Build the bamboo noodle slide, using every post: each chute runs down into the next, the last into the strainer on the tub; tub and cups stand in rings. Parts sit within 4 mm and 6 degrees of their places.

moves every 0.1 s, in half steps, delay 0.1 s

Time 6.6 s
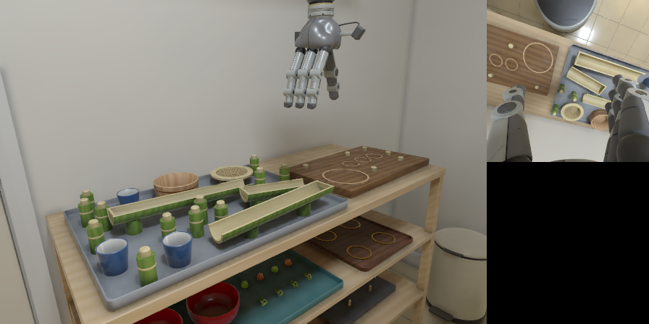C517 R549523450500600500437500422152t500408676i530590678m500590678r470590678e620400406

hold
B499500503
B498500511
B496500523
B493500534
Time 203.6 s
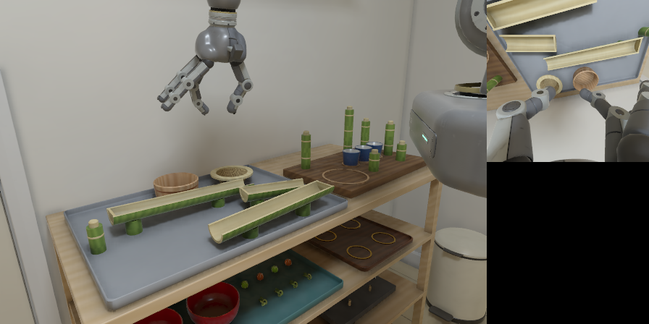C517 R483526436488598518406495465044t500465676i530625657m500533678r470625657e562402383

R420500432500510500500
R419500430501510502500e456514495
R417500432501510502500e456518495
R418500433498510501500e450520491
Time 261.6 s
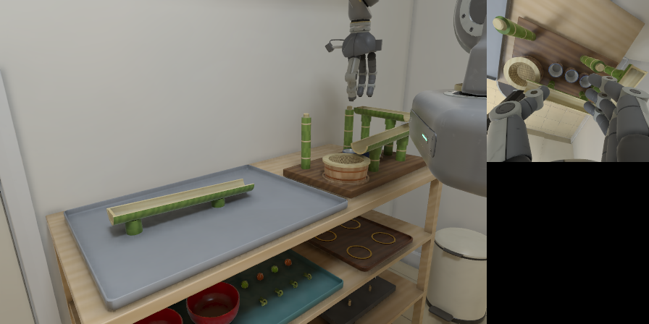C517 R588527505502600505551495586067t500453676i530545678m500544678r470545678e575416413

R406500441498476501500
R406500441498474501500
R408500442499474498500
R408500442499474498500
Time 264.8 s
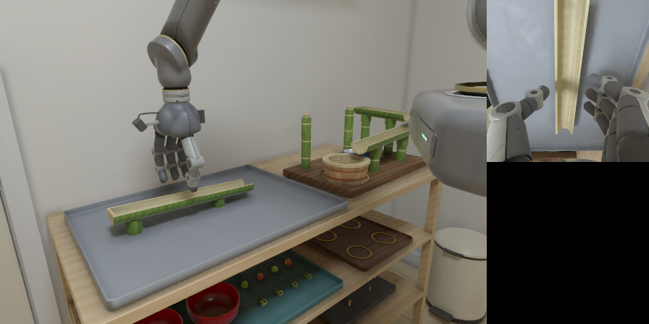C517 R466567428498600503441497581067t500453676i530545678m500544678r470545678e527427392

hold
R500500500
R500504500
R500520500
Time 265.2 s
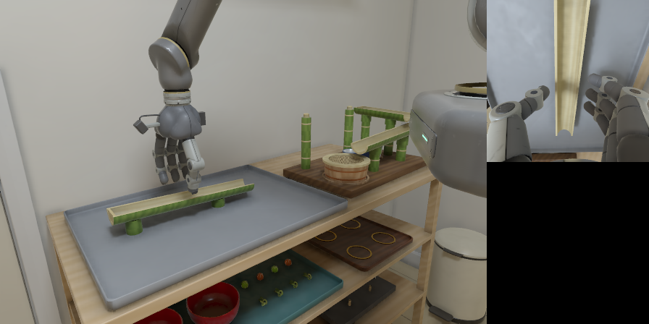C517 R466567428497600503441496581067t500453676i530545678m500544678r470545678e527427392

R501538502
R501544502
R501538502
R500522500
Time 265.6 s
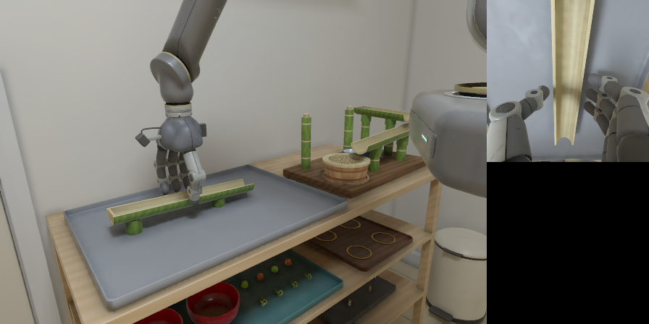C517 R466576428498600503441497581067t500453676i530545678m500544678r470545678e524432394

hold
hold
Rt500504500i500496500m500496500r500496500
Rt500512500i500488500m500488500r500488500
Rt500512500i500488500m500488500r500488500
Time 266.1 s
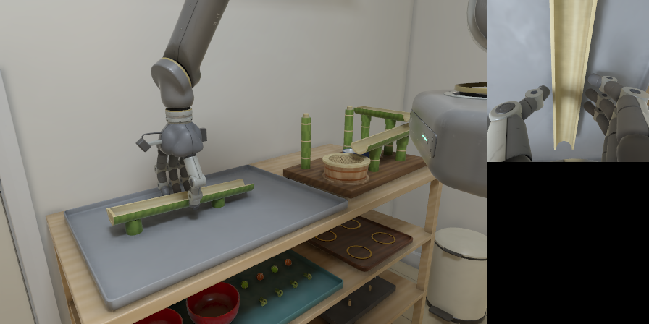C517 R466576428497600503441496581064t500455676i530543678m500542678r470543678e523432394

Rt500512500i500488500m500489500r500489500
Rt500503499i500500499m500499499r500499499
Rt500508498i500499499m500497499r500498499
Rt500513496i500496498m500495498r500495498
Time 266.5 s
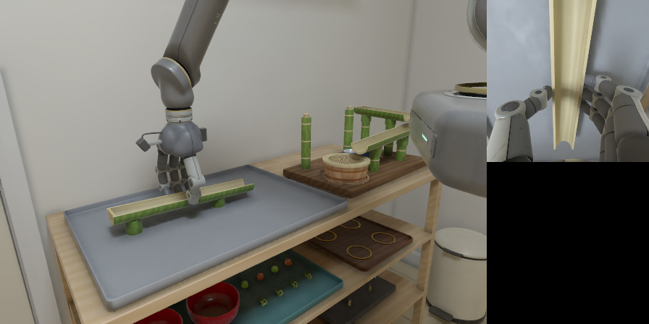C517 R466576428497600503441496581051t500461676i530536678m500535678r470536678e523432394

hold
Rt500514497i500492499m500491498r500492499
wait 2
R500468500i500493499
R500434500
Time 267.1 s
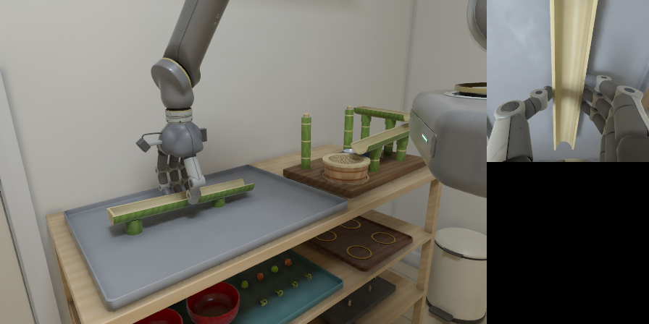C517 R466576428498600503441497581049t500462676i530535678m500535678r470535678e524431393

R502408499
R502396499
R500390500
R501388502
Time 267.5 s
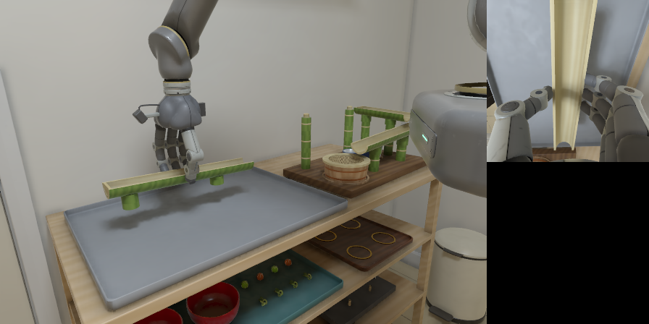C517 R466555428497600503441496581049t500462676i530535678m500535678r470535678e533419388

R504390505
R511392509
R528400523
R547414539
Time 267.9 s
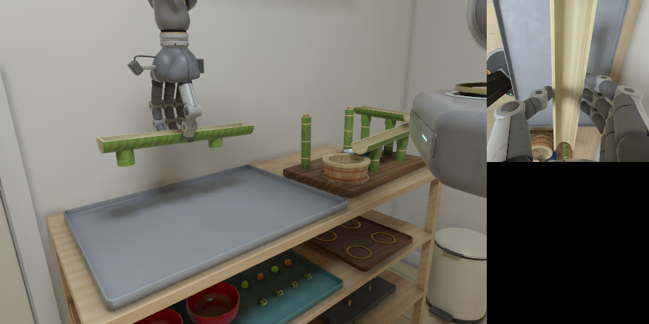C517 R468531430497600503441496581049t500462676i530535678m500535678r470535678e543410382

R566440554
R579466564
R585484567
R585494567
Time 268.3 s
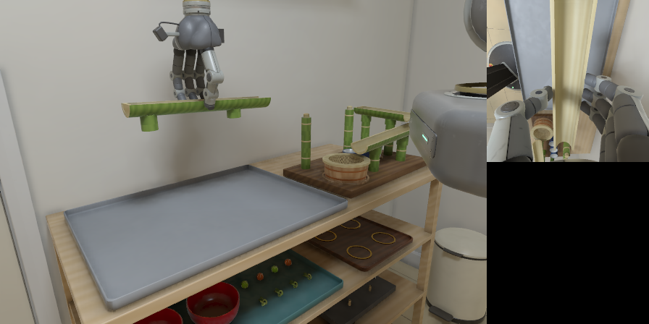C517 R483520442497600503441496581049t500462676i530535678m500535678r470535678e553405383

R586500569
R586498569
R585498567
R585500567502498499500
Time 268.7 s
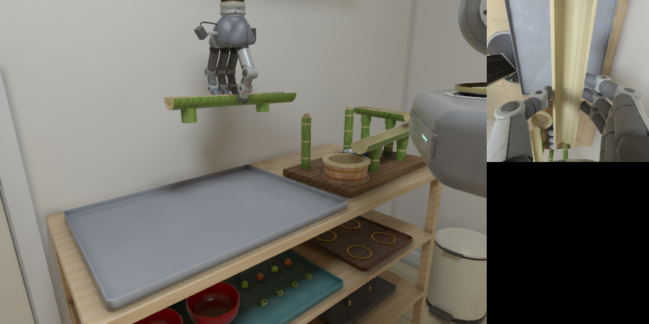C517 R502520457497600503441496581049t500462676i530535678m500535678r470535678e560404387

R586500569e531502529
R586498569e530504532
R589498569e525506529
R585500567500500500500
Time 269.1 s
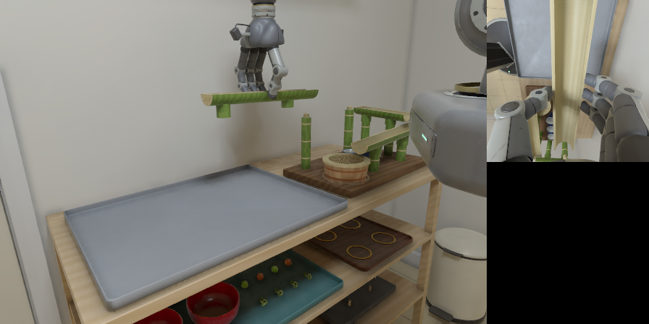C517 R521520472497600503440496580049t500462676i530535678m500535678r470535678e566405394

R585500567
R586498569500500500500
R587498567
R586500566
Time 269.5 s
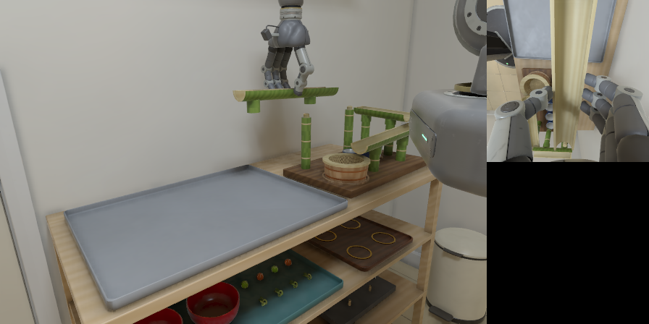C517 R540520488497600503440496580049t500462676i530535678m500535678r470535678e571408402

R585500567
R586500569
R586500569501498502500
R583502566
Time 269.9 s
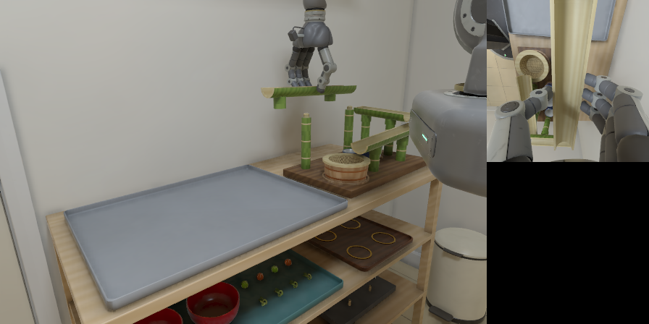C517 R559520503497600502440496580049t500462676i530535678m500535678r470535678e576414412

R578506559
R567512553
R550522539
R532528525
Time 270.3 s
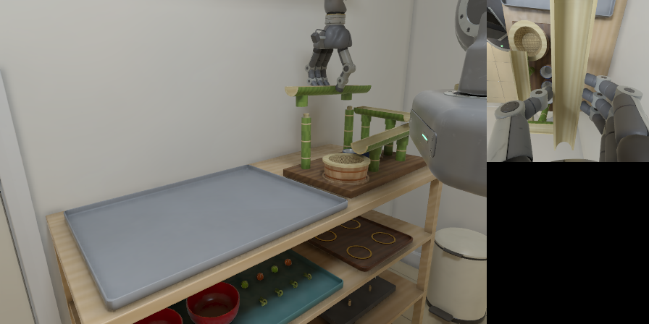C517 R576522516496600503439496579049t500462676i530535678m500535678r470535678e582422421

R515518511
hold
hold
hold
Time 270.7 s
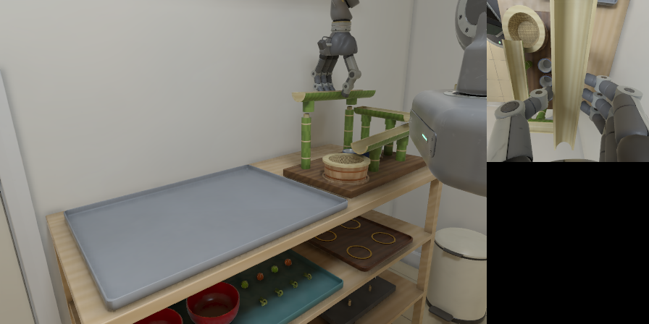C517 R579526518496600503439496579049t500462676i530535678m500535678r470535678e582423422

hold
R498502501
R498506501
R500508500498500501500
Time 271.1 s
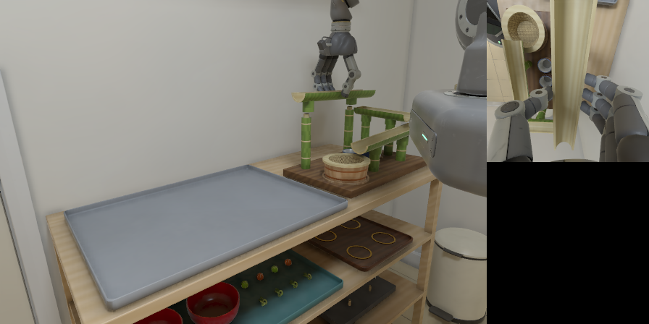C517 R578526518497600503439495579049t500462676i530535678m500535678r470535678e582424423

R500508500
R500508500
R499510498
R499512498
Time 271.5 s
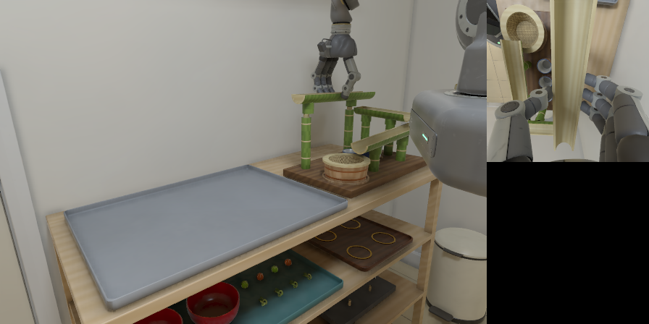C517 R578528518496600503439495579048t500463676i530535678m500535678r470535678e583424423

R500512500
R500510500
R500510500t500513497i500492498m500492499r500491498
R500508500
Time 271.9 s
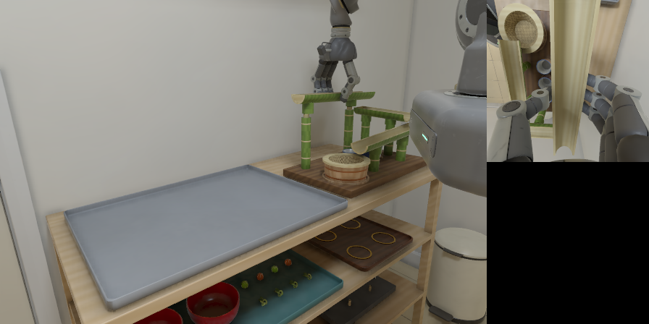C517 R578530518496600502439496579043t500466675i530532678m500532678r470533678e583425424

hold
Rt500510498i500493499m500493499r500493499
Rt500505499i500494499r500494499
Rt500501501i500497501r500498501
